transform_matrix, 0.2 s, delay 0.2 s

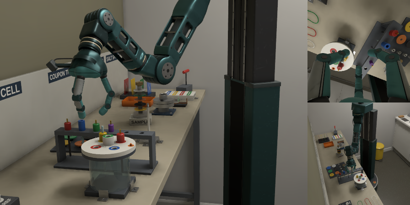R 504 263 191, 6 0 -100, -51 -86 -3, 54, tips 0 -35 152, 30 18 152, -30 18 152. Base. Camera 556 1210 423, -23 -95 -23, -97 25 -3
matrix: 0.855 -0.514 0.062 0.504 -0.515 -0.857 0.002 0.263 0.052 -0.033 -0.998 0.191; gripper: 0.054; thumb: 0.000 -0.035 0.152; index: 0.030 0.018 0.152; middle: -0.030 0.018 0.152
base: 0.000 0.000 0.000

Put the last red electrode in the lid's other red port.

matrix: 0.889 -0.457 0.017 0.548 -0.457 -0.890 -0.001 0.174 0.016 -0.007 -1.000 0.177; index: 0.030 0.017 0.152
